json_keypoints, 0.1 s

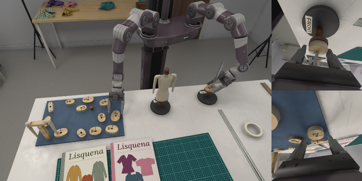R 396 -578 53, 58 -34 -74, 50 87 0, 74. L 506 80 112, -19 -63 -75, 96 -29 0, 69. Base. Camera 1062 -737 975, -62 28 -73, 40 92 1
{"right": {"points": [325.9, -537.2, 141.3, 372.4, -618.4, 52.7, 419.3, -537.3, 52.6]}, "left": {"points": [529.3, 156.0, 202.3, 549.3, 67.1, 112.3, 463.7, 93.0, 112.2]}, "base": [0.0, 0.0, 0.000]}

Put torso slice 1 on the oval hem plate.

{"right": {"points": [339.3, -543.2, 120.8, 385.6, -624.5, 32.2, 432.7, -543.5, 32.0]}, "left": {"points": [530.4, 156.2, 202.1, 550.2, 67.3, 112.0, 464.6, 93.2, 112.1]}, "base": [-0.1, 0.1, 0.000]}
